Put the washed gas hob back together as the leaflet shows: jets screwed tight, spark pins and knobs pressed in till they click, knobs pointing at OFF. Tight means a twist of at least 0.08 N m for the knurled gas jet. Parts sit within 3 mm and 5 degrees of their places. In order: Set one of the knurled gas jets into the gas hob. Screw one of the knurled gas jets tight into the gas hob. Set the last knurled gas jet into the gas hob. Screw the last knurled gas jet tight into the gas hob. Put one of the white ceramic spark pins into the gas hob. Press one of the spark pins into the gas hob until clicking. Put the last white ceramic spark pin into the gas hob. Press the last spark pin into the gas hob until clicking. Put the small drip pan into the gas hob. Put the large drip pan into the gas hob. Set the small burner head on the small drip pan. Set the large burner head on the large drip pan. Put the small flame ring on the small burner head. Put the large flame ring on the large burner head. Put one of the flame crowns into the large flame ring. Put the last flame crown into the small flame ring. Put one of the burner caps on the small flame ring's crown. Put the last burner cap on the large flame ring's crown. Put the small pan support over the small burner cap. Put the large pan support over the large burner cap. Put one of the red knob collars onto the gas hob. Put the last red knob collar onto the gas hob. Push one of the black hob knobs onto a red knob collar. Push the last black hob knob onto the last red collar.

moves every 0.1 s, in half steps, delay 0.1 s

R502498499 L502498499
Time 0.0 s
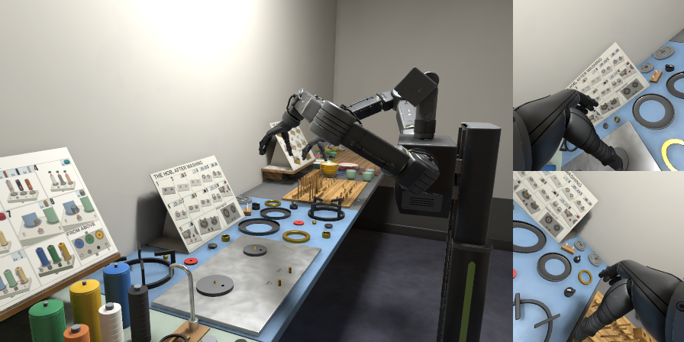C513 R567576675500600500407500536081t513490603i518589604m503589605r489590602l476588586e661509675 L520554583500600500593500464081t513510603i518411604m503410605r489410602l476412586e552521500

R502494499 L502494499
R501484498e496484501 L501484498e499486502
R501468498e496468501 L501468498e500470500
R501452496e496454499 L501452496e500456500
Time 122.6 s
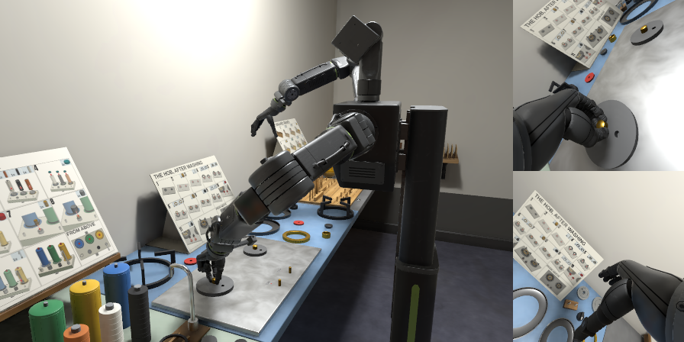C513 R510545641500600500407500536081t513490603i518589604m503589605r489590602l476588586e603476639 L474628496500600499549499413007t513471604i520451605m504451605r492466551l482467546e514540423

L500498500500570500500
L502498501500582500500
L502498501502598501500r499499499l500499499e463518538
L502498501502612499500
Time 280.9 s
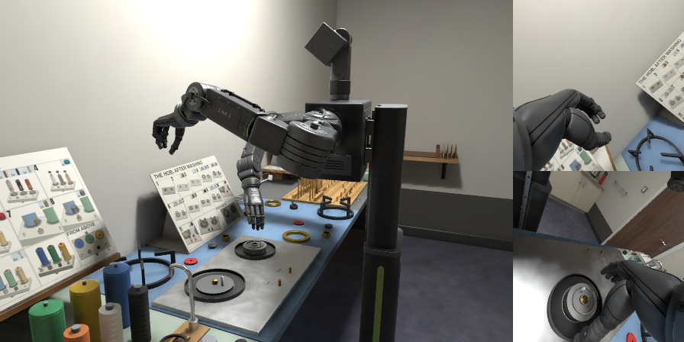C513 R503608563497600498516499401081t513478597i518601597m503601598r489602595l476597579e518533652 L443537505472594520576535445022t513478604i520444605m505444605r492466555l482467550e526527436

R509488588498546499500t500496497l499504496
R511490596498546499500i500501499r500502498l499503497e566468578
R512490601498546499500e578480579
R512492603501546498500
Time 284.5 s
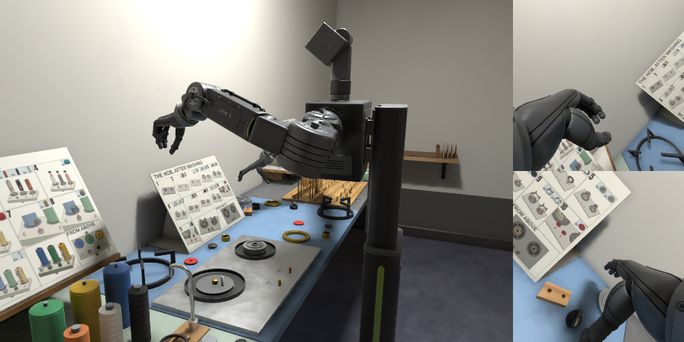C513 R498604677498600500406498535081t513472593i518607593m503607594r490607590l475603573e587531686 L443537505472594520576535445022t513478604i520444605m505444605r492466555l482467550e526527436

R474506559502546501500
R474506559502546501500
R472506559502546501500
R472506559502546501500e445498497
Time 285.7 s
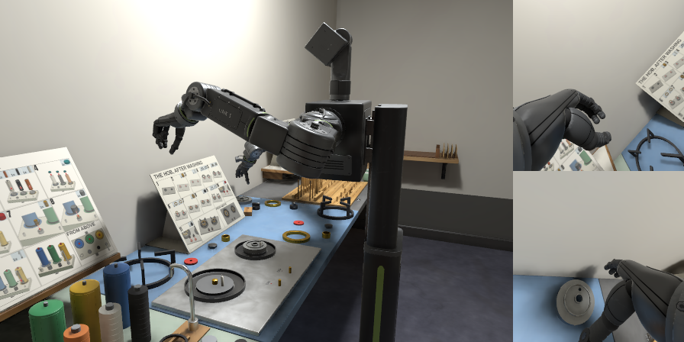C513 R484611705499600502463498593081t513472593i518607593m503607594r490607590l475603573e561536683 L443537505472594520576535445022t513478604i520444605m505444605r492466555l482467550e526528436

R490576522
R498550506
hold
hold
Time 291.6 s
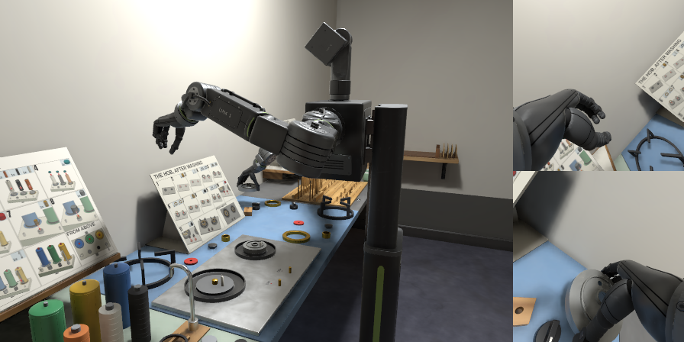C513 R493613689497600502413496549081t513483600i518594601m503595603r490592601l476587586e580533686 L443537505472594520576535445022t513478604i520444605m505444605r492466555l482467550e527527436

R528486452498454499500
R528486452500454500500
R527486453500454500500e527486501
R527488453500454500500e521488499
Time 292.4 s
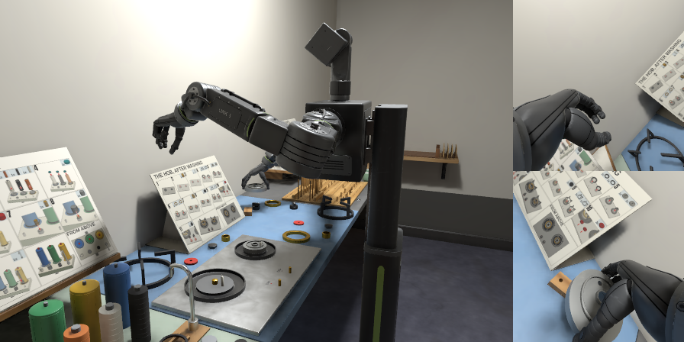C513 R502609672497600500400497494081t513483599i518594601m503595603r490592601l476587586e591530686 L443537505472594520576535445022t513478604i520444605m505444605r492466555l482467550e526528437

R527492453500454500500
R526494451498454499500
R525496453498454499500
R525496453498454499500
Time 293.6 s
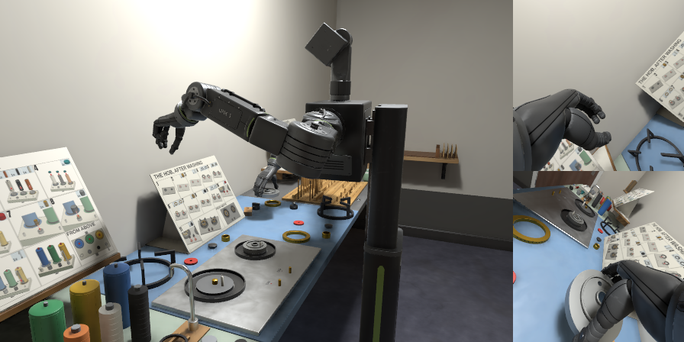C513 R515609648498600498439497421081t513482599i518594602m503594603r490592602l476587586e591531686 L443537505472594520576535445022t513478604i520444605m505444605r492466555l482467550e526528437

R516518471500474500500
R511516482500486500500
R506508491
R502500499500498500500
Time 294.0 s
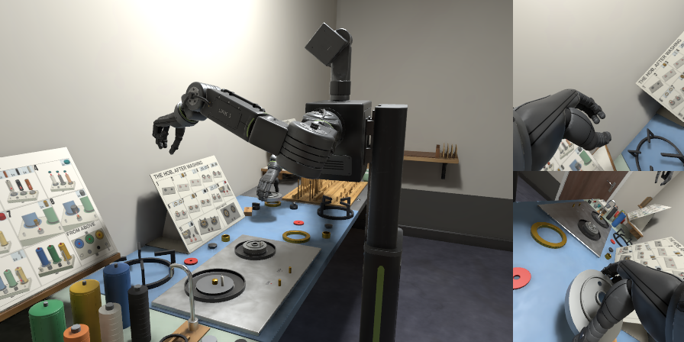C513 R517611644498600498449497414081t513482599i518594602m503594603r490591602l476587586e589532686 L443537505472594520576535445022t513478604i520444605m505444605r492466555l482467550e526528437

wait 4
Rt499506502r500497501
hold
hold
B500503500
B501512500
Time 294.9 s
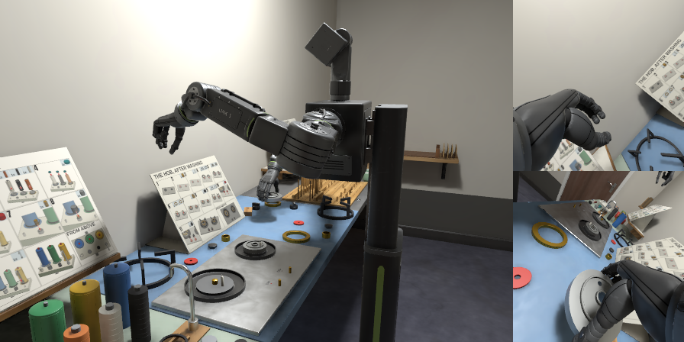C513 R517611644499600498449497414081t513482599i518594602m503594603r490591602l476587586e589532686 L443537505472594520576535445022t513478604i520444605m505444605r492466555l482467550e526528437

B502525500
B502537500
B502547501
B503555501
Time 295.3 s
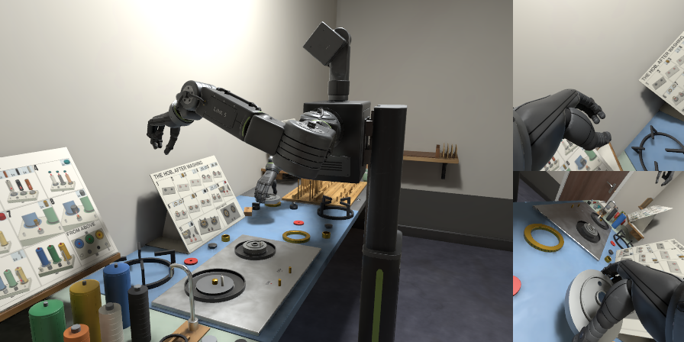C513 R514612636498600497449497414081t513482599i518594602m503594603r490591602l476587586e584532678 L440536498472594520576535445022t513478604i520444605m505444605r492466555l482467550e523528428

B504560501
B504561500
B504559500
B503554501
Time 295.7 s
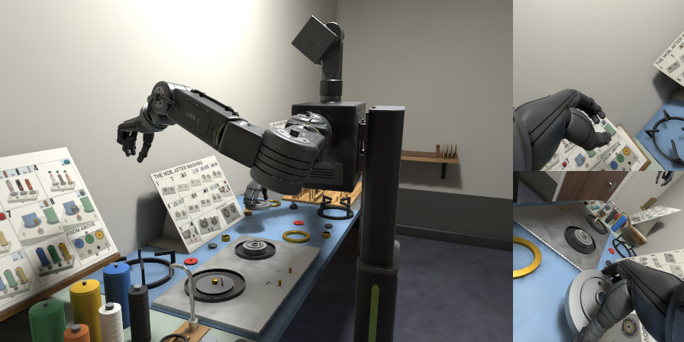C513 R502611610499600498449497414081t513482600i518594602m503594603r490591602l476587586e572532650 L428537471472594520576535445022t513478604i520444605m505444605r492466555l482467550e510528400

B502546501
B502536500
Rm500494502 B502524500
B501511500
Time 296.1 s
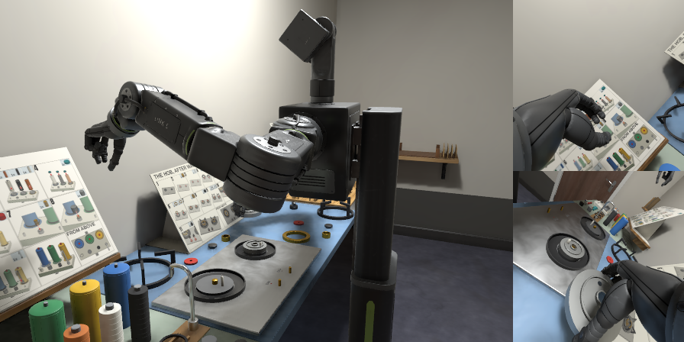C513 R494611592499600498449498414081t513482600i518594602m503594603r490591602l476587586e565532635 L420537453472594521576535445022t513478604i520444605m505444605r492466555l482467550e503528385

hold
R505500505
hold
hold
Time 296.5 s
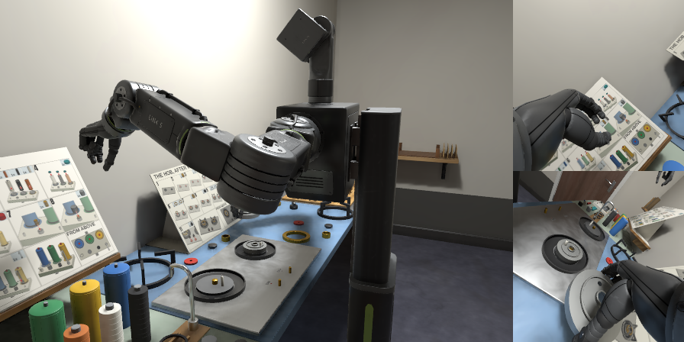C513 R494612593498600497449497414081t513482600i518594602m503594604r490591602l476587586e565532634 L420537454471594520576535445022t513478604i520444605m505444605r492466555l482467550e503528385

hold
hold
hold
hold
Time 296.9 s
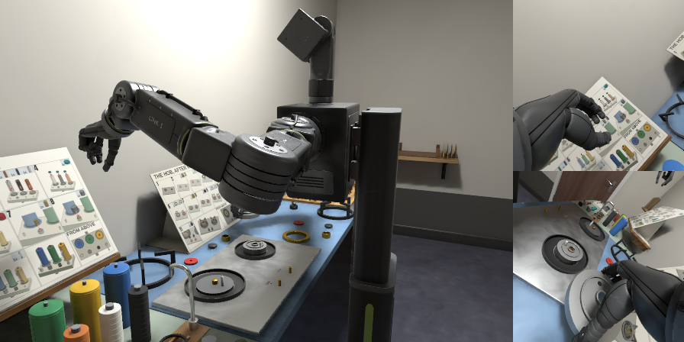C513 R493611592499600498449497414081t513482600i518594602m503594604r490591602l476587586e565532634 L420537453472594520576535445022t513478604i520444605m505444605r492466555l482467550e503528385

hold
hold
hold
R497494474500492500500
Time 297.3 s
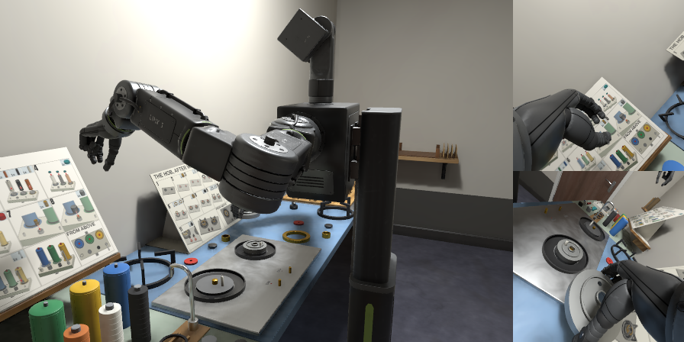C513 R494611592499600498449497414081t513482600i518594602m503594604r490591602l476587586e565532634 L420537453472594520576535445022t513478604i520444605m505444605r492466555l482467550e503528385

R491490448500482500500
R486486415500468500500
R481484393500462500500
R479484380500456500500e387496490
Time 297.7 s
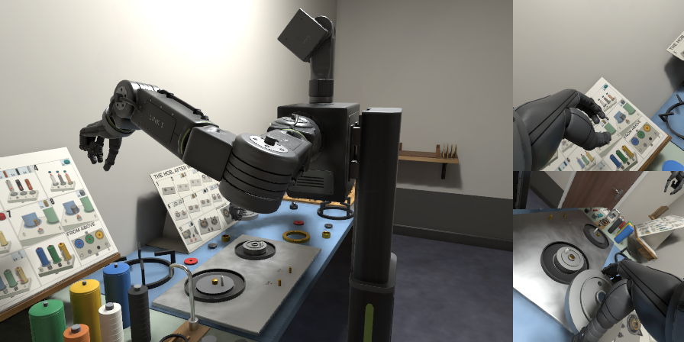C513 R491610580499600498464498407081t513482600i518594602m503594604r489591602l476587586e554532635 L420537453472594520576535445022t513478604i520444605m505444605r492466555l482467550e503528385

R478484376500456500500e377496481
R478486376500456500500e370498469
R480488376498456499500e369504456
R480492376498456501500e372506447
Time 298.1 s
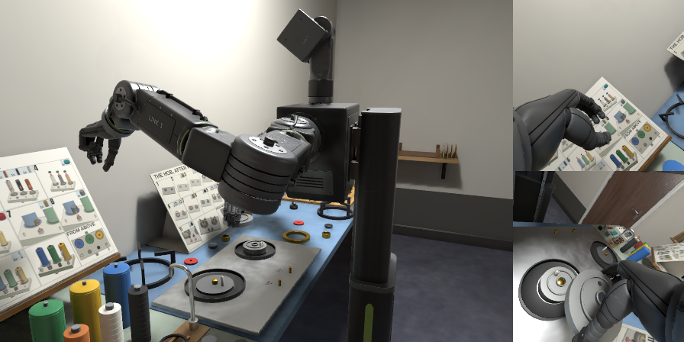C513 R487608560500600498487498401081t513482600i518594602m503594604r489591602l476587586e537531632 L420537453472594520576535445022t513478604i520444605m505444605r492466555l482467550e503528385

R480494376498456501500e373512432
R478498376498456501500e378518421
R478502376498454499500e383520410
R480506376498456499500
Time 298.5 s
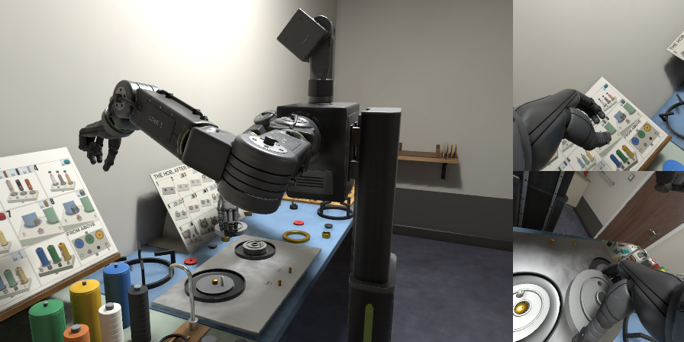C513 R482608535502600498518497402081t513482600i518594602m503594604r489591602l476587586e509534617 L420537453472594520576535445022t513478604i520444605m505444605r492466555l482467550e503528385

R479510378500456500500
R479514378499456502500
R479516378499456502500e426538376
R479516380498456501500t498506502i499491503r501496501e438540369
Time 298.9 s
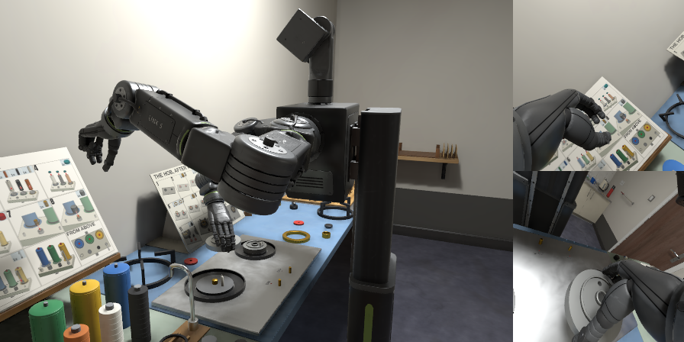C513 R478611514503600499545498411081t513482600i518594602m503594604r489591602l476587586e493541596 L420537453472594520576535445022t513478604i520444605m505444605r492466555l482467550e503528385

R480518389498458501500e452538371
R486528415498468501500
R492534446499482502500
R498528477
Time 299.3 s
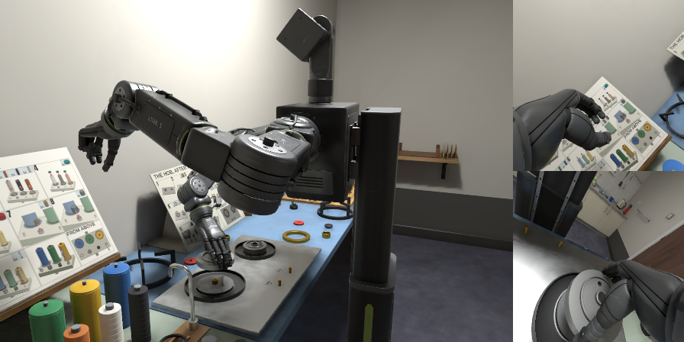C513 R475615498503600499562497421081t513482600i518594602m503594604r490591602l476587586e487546580 L420537452472594520576535445022t513478604i520444605m505444605r492466555l482467550e503528385

R502514494499498502500
R502502501
hold
hold
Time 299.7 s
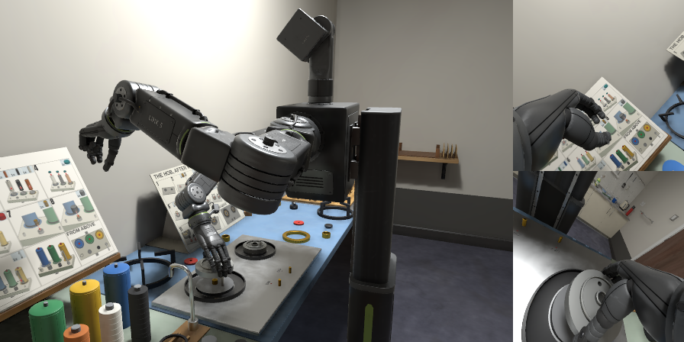C513 R475618496503600499563497423081t513482600i518594602m503594604r490591602l476587586e487549575 L420537453472594520576535445022t513478604i520444605m505444605r492466555l482467550e503528385

hold
hold
hold
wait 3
R503498503
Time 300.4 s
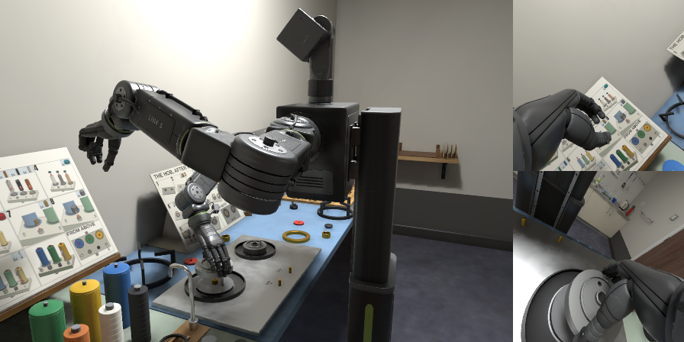C513 R474618496503600499563497422081t513482600i518594602m503594604r490591602l476587586e487549575 L420537453472594520576535445022t513478604i520444605m505444605r492466555l482467550e503528385

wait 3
R502498501
hold
hold
R502500501500502500500
R503504503498506501500
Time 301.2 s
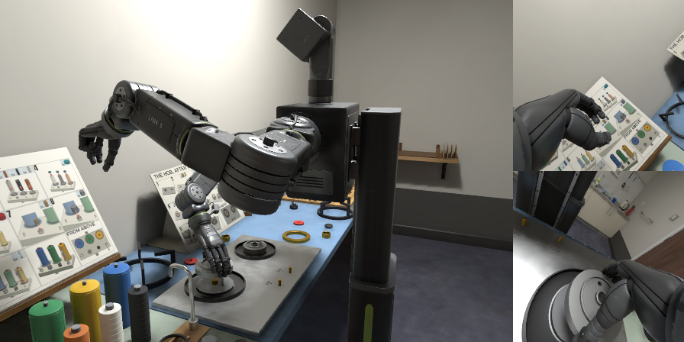C513 R474618496503600499563497422081t513482600i518594602m503594604r490591602l476587586e487549575 L420537453472594520576535445022t513478604i520444605m505444605r492466555l482467550e503528385

R503508503498508501500
R503510503498510501500
R503510503
R503510503
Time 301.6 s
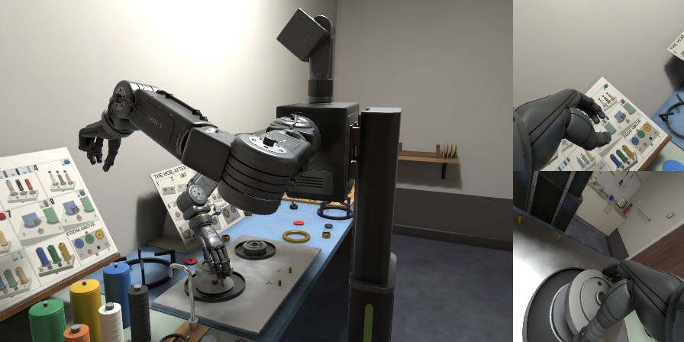C513 R475620496502600497559496419081t513482600i518594602m503594604r490591602l476587586e487550577 L420537453472594520576535445022t513478604i520444605m505444605r492466555l482467550e503528385

R502510501500502500500
R502510501
R502510501
R503512503499498502500
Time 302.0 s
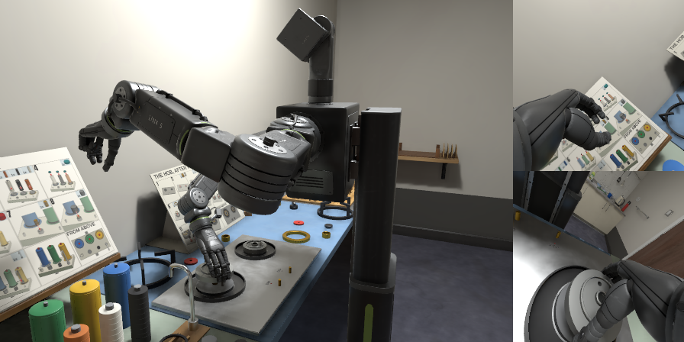C513 R475622496503600497558496419081t513482600i518594602m503594604r490591602l476587586e488552576 L420537453472594520576535445022t513478604i520444605m505444605r492466555l482467550e503528385

R503512503499496502500
R504512501500494500500t497506502i501491503m501495501
R502510501500492500500
R502510501500492500500e505520489
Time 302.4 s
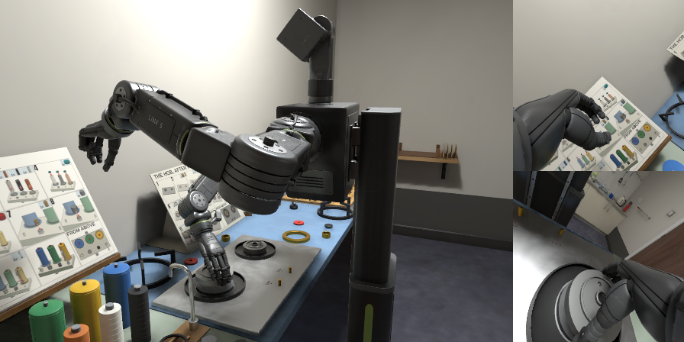C513 R475624496502600497560496420081t513482600i518593602m503594604r490591602l476587586e488553576 L420537453472594520576535445022t513478604i520444605m505444605r492466555l482467550e503528385

R502510501e506522493
R504510501e507524496
R504512501e507522496
R501510502e509522496
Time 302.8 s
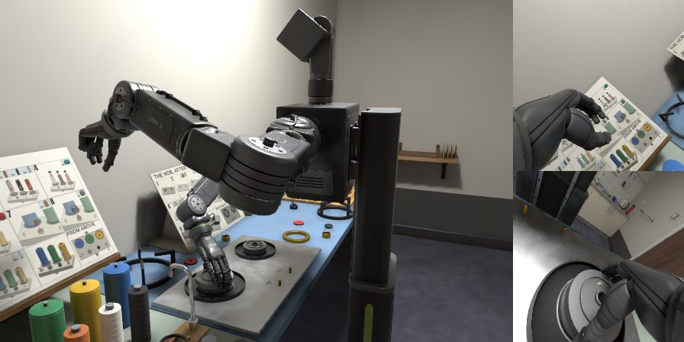C513 R475627496503600498563496422081t512481599i519593602m504594604r490591602l476587586e490558575 L420537453472594520576535445022t513478604i520444605m505444605r492466555l482467550e503528385

R502510501e510522494
R501510502e509522496
R504510501t499507502i499492503m499495501
hold
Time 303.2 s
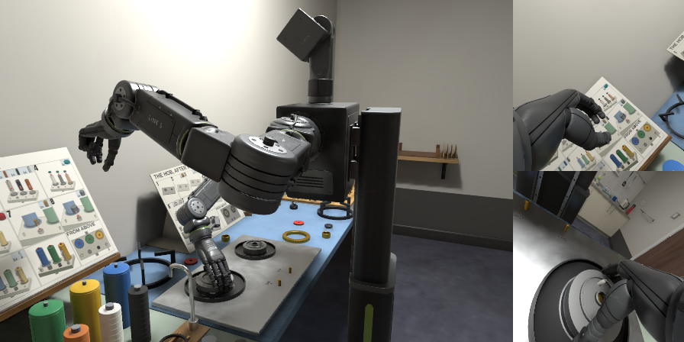C513 R474629496503600497563496422081t512481599i519593602m504594604r490591602l476587586e491561574 L420537453472594520576535445022t513478604i520444605m505444605r492466555l482467550e503528385

R502498501
hold
R502498501
hold
hold
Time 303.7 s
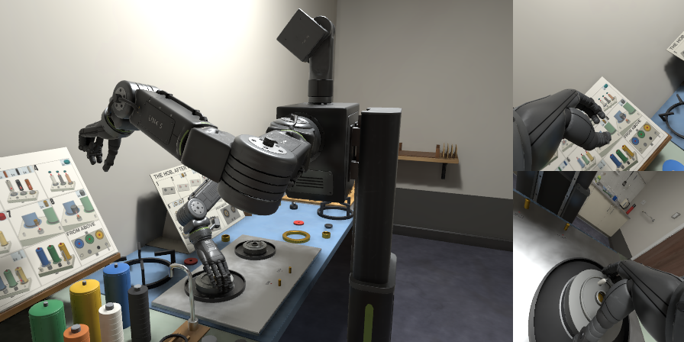C513 R475629496503600498563496422081t513482599i518594602m503594604r490591602l476587586e491561574 L420537453472594520576535445022t513478604i520444605m505444605r492466555l482467550e503528385

hold
R504498501t500505502i499492503m500496501r500497501
R504500501t500502501i500497501m500498500r500499500
Rt500499500i500501500m500501500r500501500
Rt500499499i500501499m500501499r500502499l500501499
Rt498499499i500501499m500502499r500502499l500503498
Rt499498498i500501498m500503498r500503498
Rt500496497i500506495m500506496r500506496l500507495
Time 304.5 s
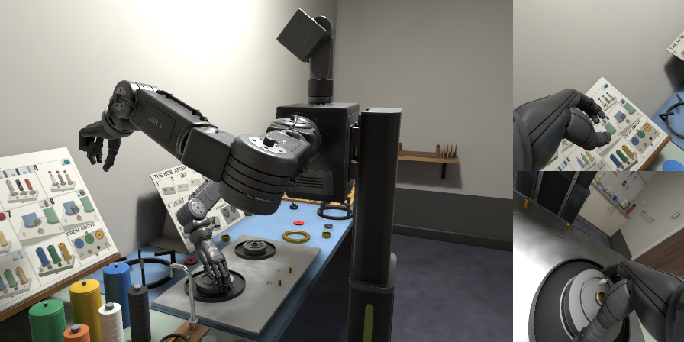C513 R475629496503600497563496422081t513480598i518596601m503595603r490593601l476588585e491561574 L420537453472594520576535445022t513478604i520444605m505444605r492466555l482467550e503528385

Rt502494495i500509492m500507494r500507495l500508494
Rt499496497i500510492m500505496r500508495l500508494
Rt499500500i500506495l500505496
R502488501i500499500
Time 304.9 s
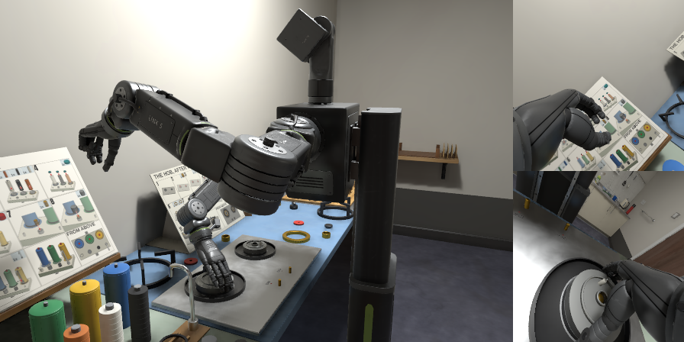C513 R475629496503600497562496422081t513474594i518605595m503603597r489602595l476598578e491562574 L420537453472594520576535445022t513478604i520444605m505444605r492466555l482467550e503528385

R502462501t500502501
R504434507t500504502i500493504m501495503r500494504l500495504
R508414525500502500500t500509505i500490506m501494503e490450543
R513418545500508500500t500510506i500491507m500494504r500494504
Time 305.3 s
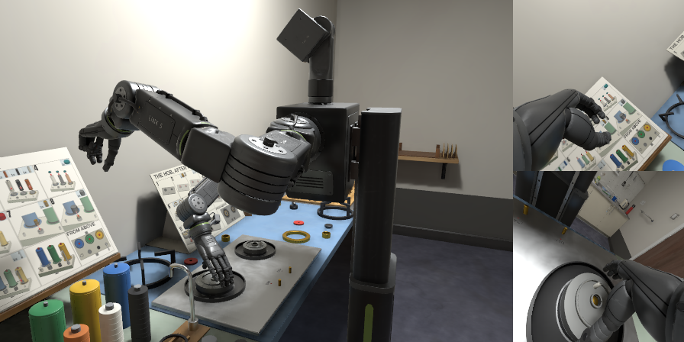C513 R475622497502600497562497422081t512477596i518601597m503601599r489600596l476596579e490557578 L420537453472594520576535445022t513478604i520444605m505444605r492466555l482467550e503528385

R516442562500522500500i500496502m500495503r500495503l500496503
R521468576500536500500t500499499i500497502m500496503r500496502
R524484594501544498500t500499499m500497502
R525490606501544498500t500499499m500498501e564476615
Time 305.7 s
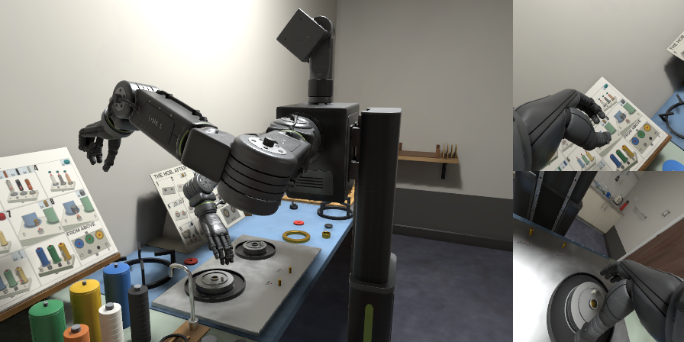C513 R477612508501600497550497413081t512484600i518594602m503595603r490594600l476592583e495551595 L420537453472594520576535445022t513478604i520444605m505444605r492466555l482467550e503528385

R527492613501544498500t500501501e575474612
R529492614501544498500t500504501i500496501m500498500e585472606
R529490614500546500500t501500500i500499500m500499500e598476599
R527490613500544500500t500501501i500501500m500501500e604474590
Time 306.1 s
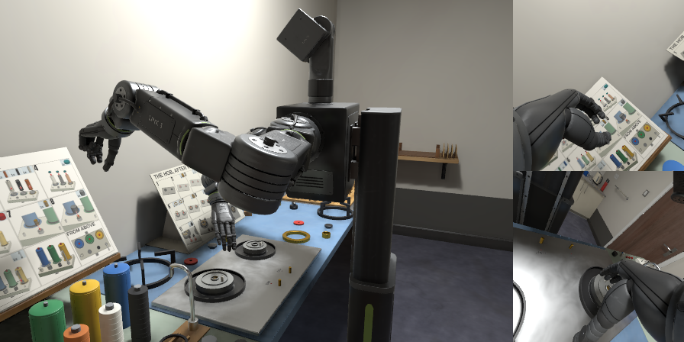C513 R482611528501600497524497403081t512486601i518591603m503593603r490594600l476591583e511546615 L420537453472594520576535445022t513478604i520444605m505444605r492466555l482467550e503528385

R527492613500544500500m500501500e611476580
R527492613501544498500e616472571
R527492615501544498500t500501500
R529492616501546498500
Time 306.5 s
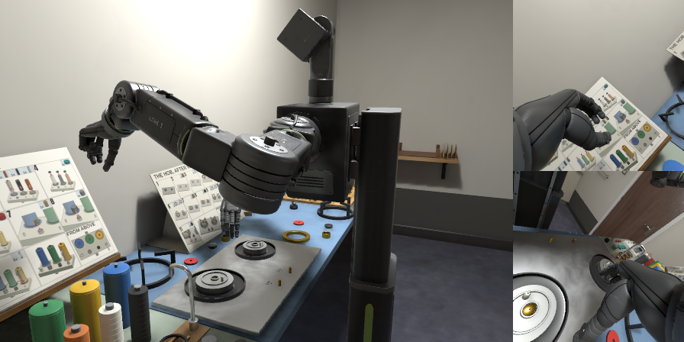C513 R486609548500600497496497400081t512486602i518593603m503593603r490594600l476591583e532541629 L420537453472594520576535445022t513478604i520444605m505444605r492466555l482467550e503528385

R529494614502546499500
R529494614502544499500
R527496613502544501500
R525496613500544500500
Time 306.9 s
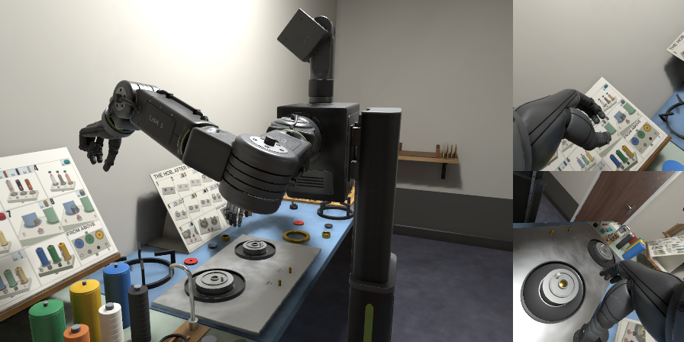C513 R491608569499600497468497405081t513486601i518593603m503593603r490594600l476591583e554537634 L420537453472594520576535445022t513478604i520444605m505444605r492466555l482467550e503528385

R527496613500544500500
R527496613501546498500
R527498615502546499500
R527500613502546499500
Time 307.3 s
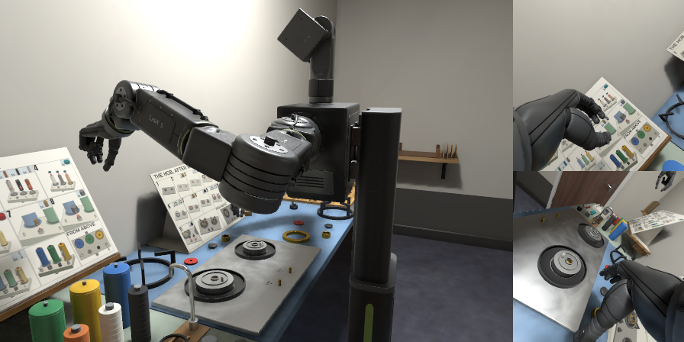C513 R496607589499600497443497418081t513486601i518593603m503593603r490594600l476591583e573533633 L420537453472594520576535445022t513478604i520444605m505444605r492466555l482467550e503528385

R527500613502544501500
R527502613502544501500
R527502613500544500500
R527502613500546500500
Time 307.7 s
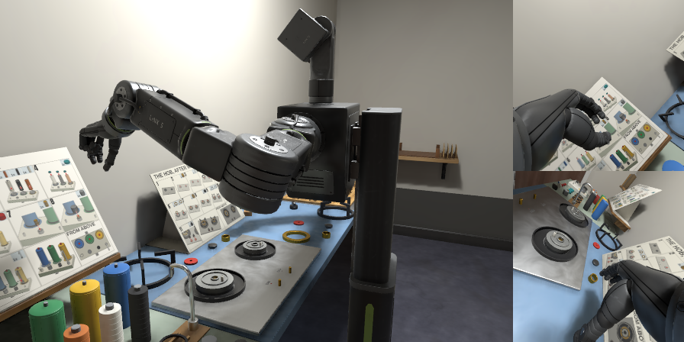C513 R500608610498600498423497437081t513486601i518593603m503593603r490594600l476591583e584530631 L420537453472594520576535445022t513478604i520444605m505444605r492466555l482467550e503528385

R527502613502546499500
R527504613502546499500e530498487 Le501500498
R527504613502544501500
R527506613502544501500
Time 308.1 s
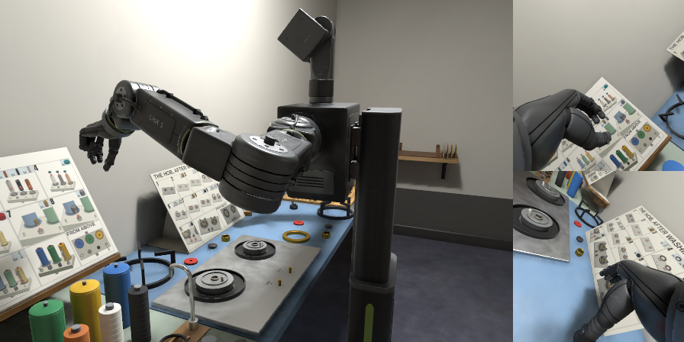C513 R505608630498600499408498461081t513486601i518593603m503593603r490594600l476591583e589529628 L420537453472594520576535445022t513478604i520444605m505444605r492466555l482467550e503528385

R527506613502544501500
R525508613501546498500
R525508613501546498500
R525508613502546499500
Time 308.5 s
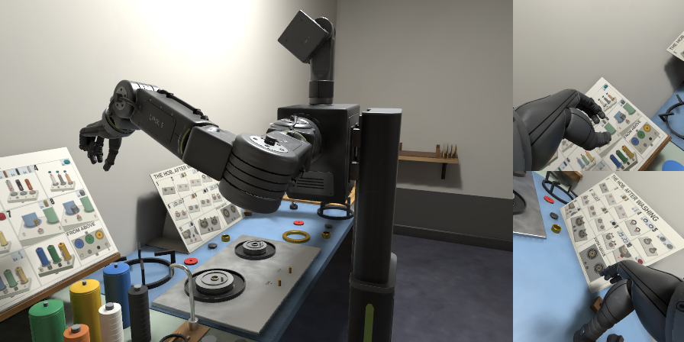C513 R509610650498600499401498488081t513486601i518593603m503593603r490594600l476591583e590529628 L420537453472594520576535445022t513478604i520444605m505444605r492466555l482467550e503528385

R525508613502546501500
R525508613502546501500
R526508611502544501500
R526508611502544499500
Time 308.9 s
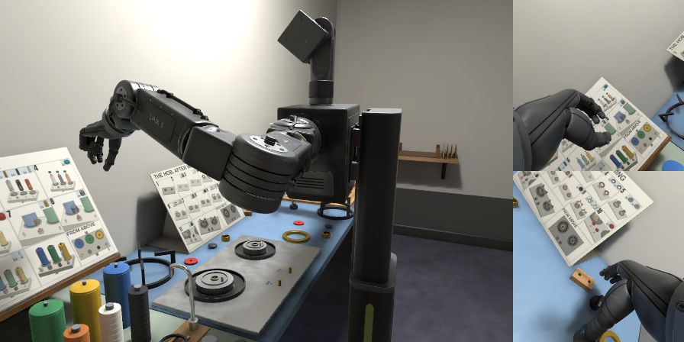C513 R514611671498600499401498516081t513486601i518593603m503593603r490594600l476591583e586530630 L420537453472594520576535445022t513478604i520444605m505444605r492466555l482467550e503528385

R525508606502546499500
R523512599502544499500
R520522586502538499500e451514514
R515536566502528499500e442518513
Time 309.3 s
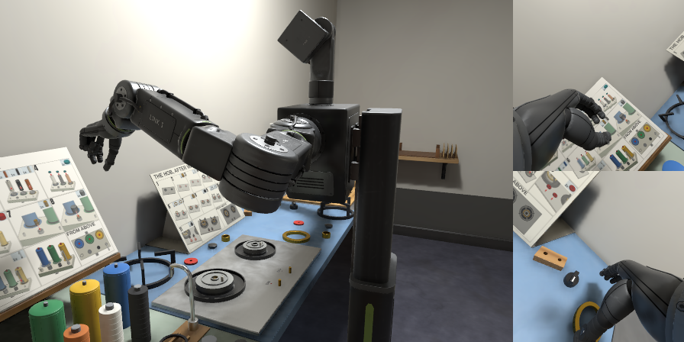C513 R518612688498600500408498539081t513486601i518593603m503593603r490594600l476591583e582532631 L420537453472594520576535445022t513478604i520444605m505444605r492466555l482467550e503528385

R509550542
R504554522 Le498506499
R502540507
hold
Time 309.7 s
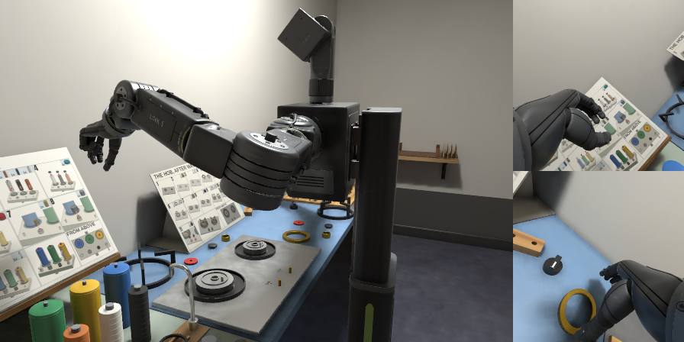C513 R520621697499600501414499550081t513486601i518593603m503593603r490594600l476591583e571538633 L420537453472594520576535445022t513478604i520444605m505444605r492466555l482467550e503527385

hold
hold
hold
hold
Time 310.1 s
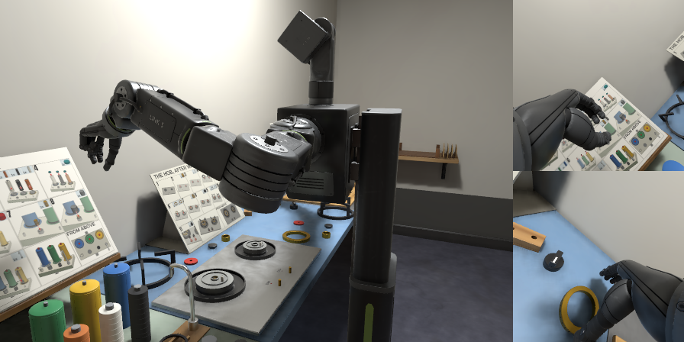C513 R520622697499600501414498550081t513486601i518593603m503593603r490594600l476591583e571538633 L420537453472594520576535445022t513478604i520444605m505444605r492466555l482467550e503528385

hold
R499498496
hold
hold
hold
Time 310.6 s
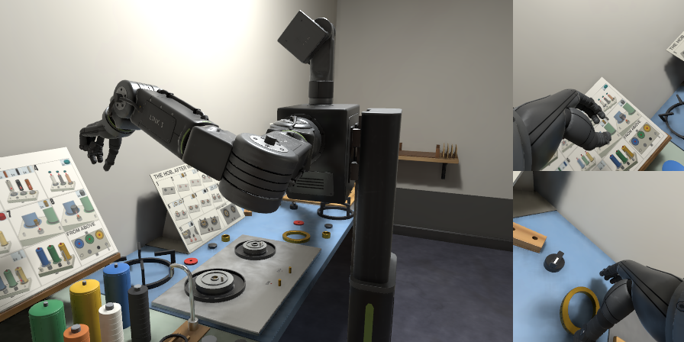C513 R520622697499600501414499550081t513486601i518593603m503593603r490594600l476591583e571538633 L420537453472594520576535445022t513478604i520444605m505444605r492466555l482467550e503528385

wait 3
R505518497499502502500
R507538498
R507552498
R504550499
